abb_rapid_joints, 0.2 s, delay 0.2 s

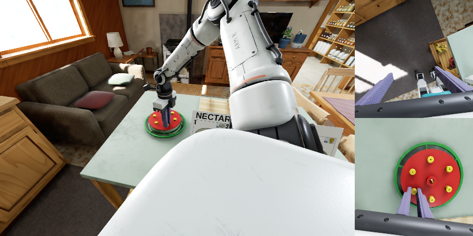R joints -37 131 -9 95 -47 43 -4, 401 -506 55, 0 -1 -100, 1 -100 1, 16. L joints 145 24 -124 74 -42 99 -141, 464 177 409, 0 0 -100, 0 -100 0, 128. Torso joints 398. Base. Head -62 40. Camera 110 -75 526, 36 -68 -64, -88 -47 0
T_ROB_R: MoveAbsJ [-36.5,131.2,-9.3,94.8,-47.2,43.3,-4.1], vmax, fine, tool0;
T_ROB_R: g_MoveTo 16.2;
T_ROB_L: MoveAbsJ [144.9,23.6,-124.0,73.6,-41.9,99.4,-141.3], vmax, fine, tool0;
T_ROB_L: g_MoveTo 128.0;
Set_torso [397.6];
Set_base [0.0,0.0,0.0];
Set_head [-62.0,40.0];

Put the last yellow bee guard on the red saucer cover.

T_ROB_R: MoveAbsJ [-36.4,131.1,-9.3,94.6,-47.1,43.7,-4.3], vmax, fine, tool0;
T_ROB_R: g_MoveTo 27.2;
Set_head [-61.9,39.9];
